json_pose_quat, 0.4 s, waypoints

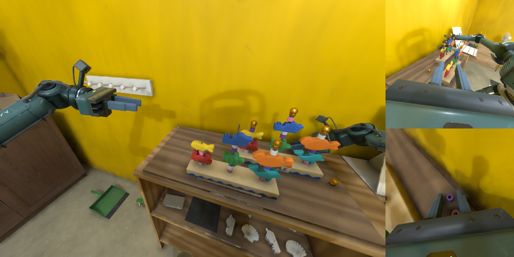R 564 -491 32, 58 45 -68, 61 -79 1, 32. L 489 147 273, -1 -99 -16, -100 1 -1, 27. Base. Camera 119 -5 409, 86 -4 -52, -5 -100 0
{"right": {"position": [0.564, -0.491, 0.032], "rotation": [0.126, -0.866, -0.300, -0.381], "gripper": 0.032}, "left": {"position": [0.489, 0.147, 0.273], "rotation": [0.459, 0.533, -0.542, 0.460], "gripper": 0.027}, "base": [0.000, 0.000, 0.000]}

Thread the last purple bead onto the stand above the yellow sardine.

{"right": {"position": [0.564, -0.490, 0.030], "gripper": 0.029}, "left": {"position": [0.489, 0.147, 0.272]}}
